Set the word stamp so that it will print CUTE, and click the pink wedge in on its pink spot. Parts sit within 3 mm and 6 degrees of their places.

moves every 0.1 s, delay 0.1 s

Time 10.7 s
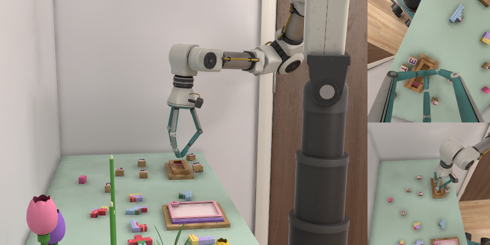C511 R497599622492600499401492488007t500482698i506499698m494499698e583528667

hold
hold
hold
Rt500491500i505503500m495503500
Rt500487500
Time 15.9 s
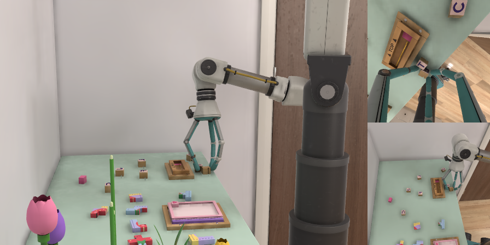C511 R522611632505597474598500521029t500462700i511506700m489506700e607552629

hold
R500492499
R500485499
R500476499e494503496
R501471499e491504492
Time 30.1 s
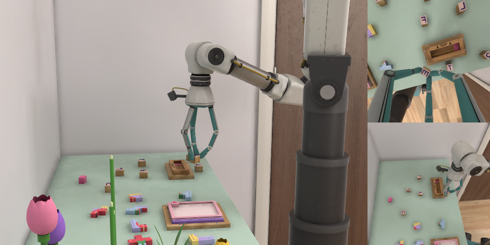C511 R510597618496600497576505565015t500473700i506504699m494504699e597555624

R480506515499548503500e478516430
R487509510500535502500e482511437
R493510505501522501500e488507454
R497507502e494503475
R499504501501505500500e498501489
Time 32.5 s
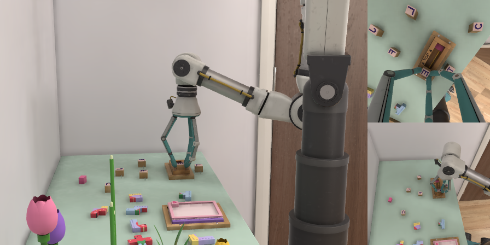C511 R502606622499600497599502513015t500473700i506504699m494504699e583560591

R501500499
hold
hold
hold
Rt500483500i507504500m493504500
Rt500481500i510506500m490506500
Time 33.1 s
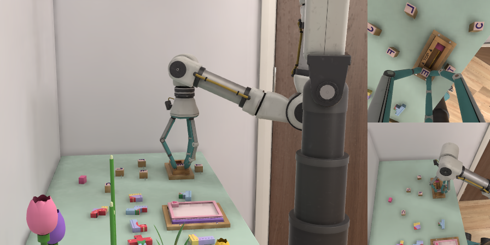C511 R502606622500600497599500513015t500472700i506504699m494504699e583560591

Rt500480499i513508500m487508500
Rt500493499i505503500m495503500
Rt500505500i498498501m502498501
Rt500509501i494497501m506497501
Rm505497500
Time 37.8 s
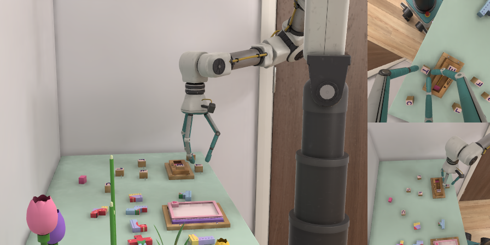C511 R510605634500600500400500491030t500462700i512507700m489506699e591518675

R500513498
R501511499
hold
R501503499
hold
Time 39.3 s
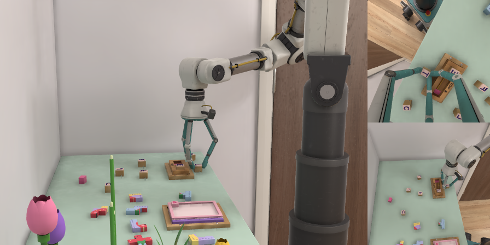C511 R510610634500600500401500489015t500473701i505505701m494505701e590520673

Rt500519494i493486495m507486495
hold
hold
R501499499
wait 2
R501489499
R499478498500500501500
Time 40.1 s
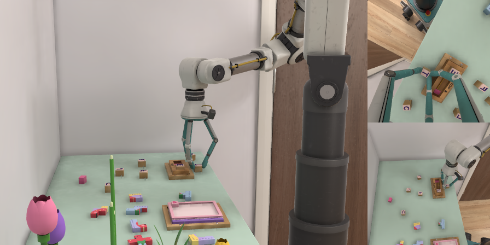C511 R510610634500600500401500489015t500473700i505505700m494505701e591520674

R491466494500499502500
R481461489500499504500
R470470483500499505500
R464483480499499506500
R470498483499500505500
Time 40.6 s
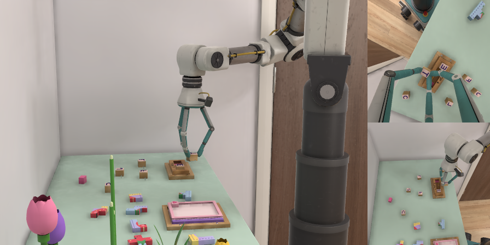C511 R503598631496600500401496488015t500473700i505505700m494505701e586520673

R479505488499500504500
R490506493500500503500
R497503497
hold
hold
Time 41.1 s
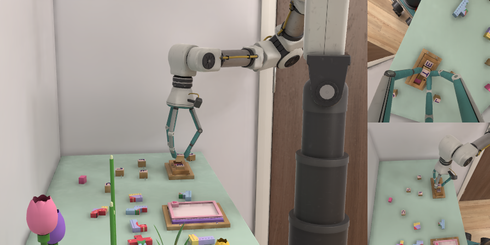C511 R496600627492600499401491488015t500473700i505505700m494505701e583524671

hold
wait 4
R500503499502500501500
R500507500503501502500
R500510500
R501510500502501502500
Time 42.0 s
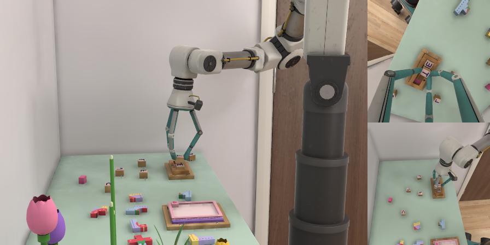C511 R496601628490599501401490488015t500473700i505505700m494505701e583524670

R502508500
R503505499
R502504498501500497500
R499504496501500494500
R497504495501500493500
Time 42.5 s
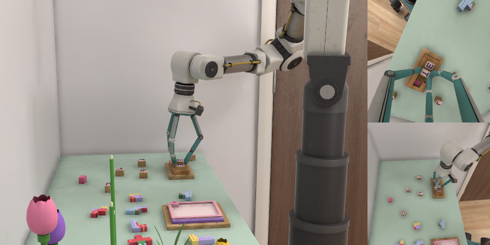C511 R496604628491600502401492488015t500473700i505505700m494505701e583526669

R497504495500500493500
hold
hold
hold
hold
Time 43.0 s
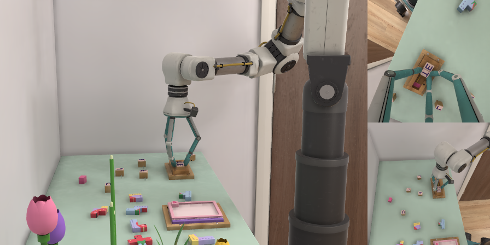C511 R496606627498600502401498488015t500473700i505505700m494505701e579528667

Rt500493500i504502500m496502500
Rt500481499i507504500m492504500
Rt500481499i511506500m489506500
Rt500484499i506504500m493504500
Rt500501500i500499500m500500499
Rt500507500m504497499
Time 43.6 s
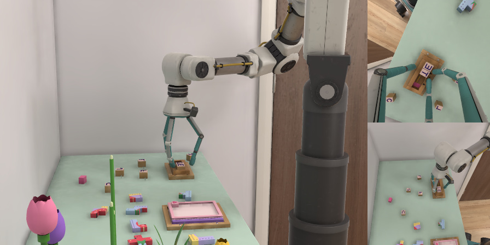C511 R496606627498600502401498488042t500453699i514510700m485510700e579528667

Rt500509500
Rt500505500i499499499
hold
hold
R499488498
R495478496501497500500
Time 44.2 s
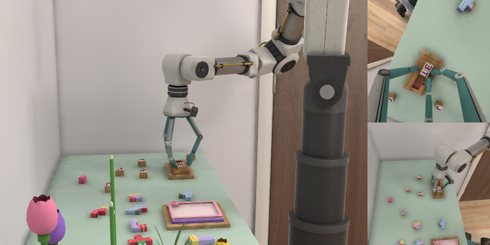C511 R496606627498600502401498488031t500462699i511507699m488507700e579527667

R484471486500487500500
R472472474500473499500
R457478459500458499500
R447486449500446499500
R440493443500440499500
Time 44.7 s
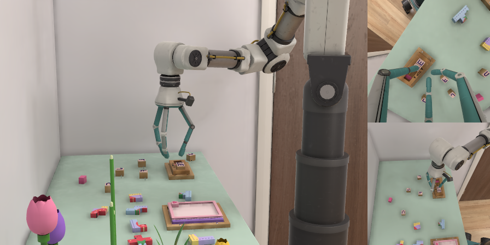C511 R486596618498600502409498459031t500462699i511507699m488507700e563527663

R438498440500437498500
R437504439500436499500
R439509441500437499500
R446515448500444499500
R456519457500454500500
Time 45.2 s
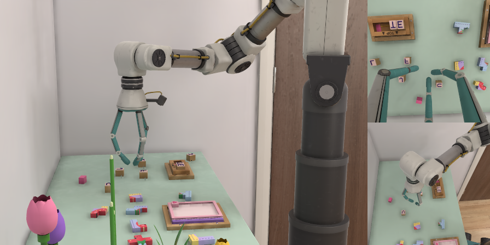C511 R461598595500600500473500404031t500462699i511507699m488507700e534524645

R471520471500469500500
R484517483500482501500
R494511492
hold
R500501498500499501500
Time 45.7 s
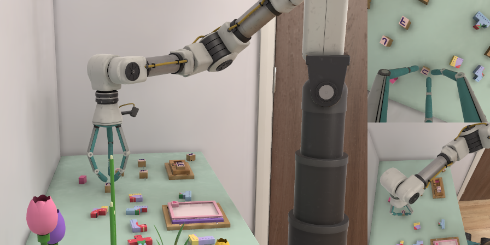C511 R452605585501600500508500400031t500462699i511507699m488507700e526523637

hold
hold
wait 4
R500500498500501500500
R499502497
R499506497
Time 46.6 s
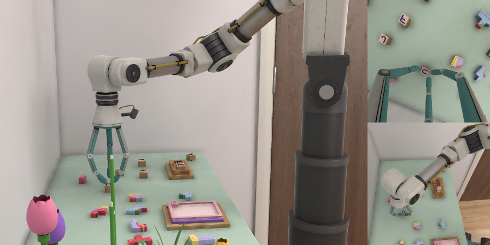C511 R451605585500600500508500400031t500462699i511507699m488507700e526524637

R500510498
R500511499
R501510499
hold
R501503499
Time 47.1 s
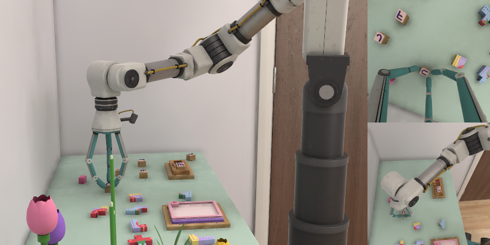C511 R451609585500600500508500400031t500462699i511507699m488507700e526525635

hold
hold
hold
Rt500514500i494496500m506496500
hold
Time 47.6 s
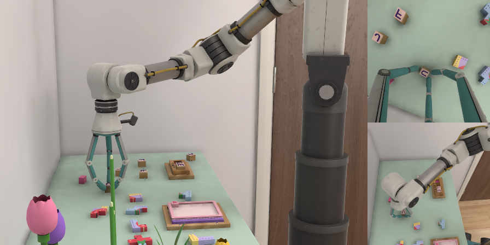C511 R451610585500600500508500400027t500465699i510506699m489506700e526525635

hold
Rt500507500i496497500m504497499
Rt500510499i495495499m506495498
Rt500513498i494493498m507493497
Rt500516496i494491497m508491496
Rt500517495i494489496m508489496
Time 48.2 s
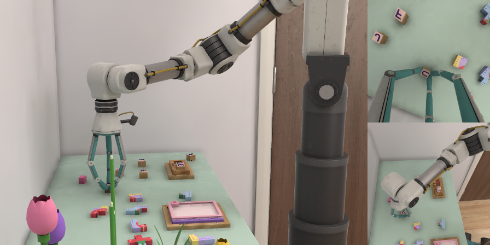C511 R451610585500600500508500400016t500473701i506505701m494506700e526525635

Rt500519494i493487495m508487495
hold
hold
hold
R501489499
R502478500500502500500
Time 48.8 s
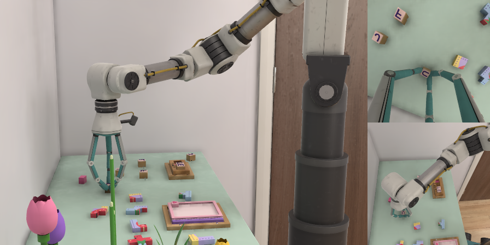C511 R451610585500600500508500400015t500474700i506505700m495505700e526525635

R508465507500508500500
R517460517500517500500
R531461532499529500500
R543468544498540500500
R551476553497547500500
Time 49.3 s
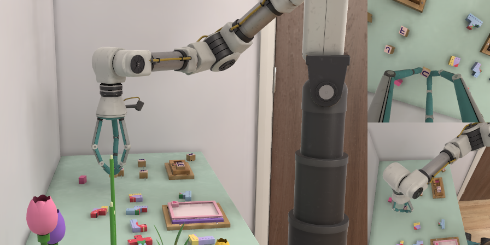C511 R457597591500600499487499401015t500474700i506505700m495505700e534524647

R554483557497551501500
R556490558498553501500e570499547
R557496557498554501500
R557501557498554502500
R555506555498553502500
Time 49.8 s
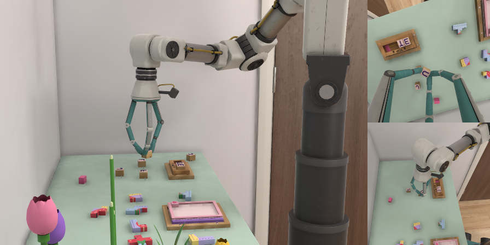C511 R478592614496600496425495434015t500474700i506505700m495505700e562524665

R549512549499547502500
R540516539500538501500
R527517526500526501500
R515515514500515500500
R507510506501507500500
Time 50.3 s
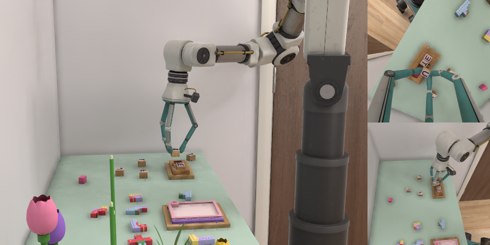C511 R495598631492600498402492484015t500474700i506505700m495505700e583521673

hold
hold
hold
R501499499
hold
